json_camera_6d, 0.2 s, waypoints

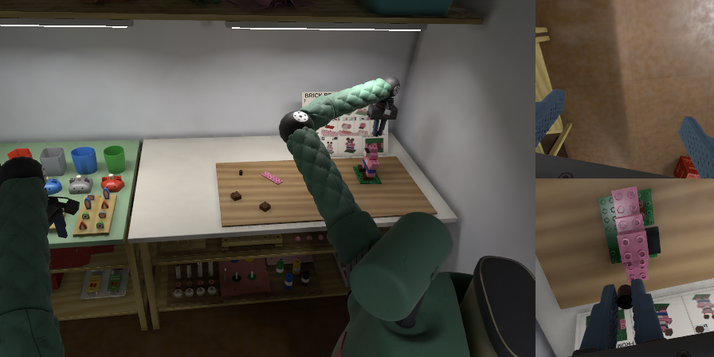R 463 -194 1796, -6 81 59, -99 4 -15, 14. L -516 168 997, -5 81 58, -18 56 -81, 110. Base. Camera 1071, 6 -81 -58
{"right": {"position": [0.463, -0.194, 1.796], "rotation": [0.148, 0.588, -0.795, -0.987, 0.042, -0.153], "gripper": 0.014}, "left": {"position": [-0.516, 0.168, 0.997], "rotation": [0.982, 0.149, -0.117, -0.181, 0.563, -0.806], "gripper": 0.110}, "base": [0.000, 0.000, 0.000]}

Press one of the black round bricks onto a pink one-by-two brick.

{"right": {"position": [0.450, -0.171, 1.760], "rotation": [0.106, 0.580, -0.807, -0.993, 0.013, -0.121], "gripper": 0.000}, "left": {"position": [-0.516, 0.168, 0.998], "rotation": [0.982, 0.150, -0.116, -0.181, 0.563, -0.806], "gripper": 0.110}, "base": [0.000, 0.000, 0.000]}
